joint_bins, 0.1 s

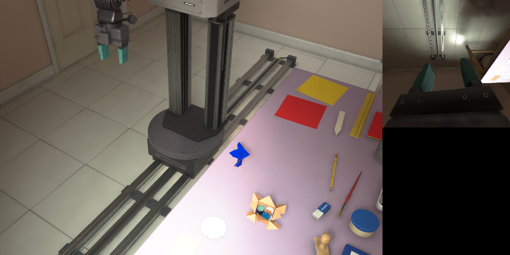R joints -12 68 68 1 -85 0, 590 116 1010, 9 4 -100, -19 98 3, 58. Torso joints 722. Base. Camera 1357 907 1615, -64 -41 -64, -55 84 1

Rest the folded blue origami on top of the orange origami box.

119 127 127 129 133 129 109 128 128 128 128
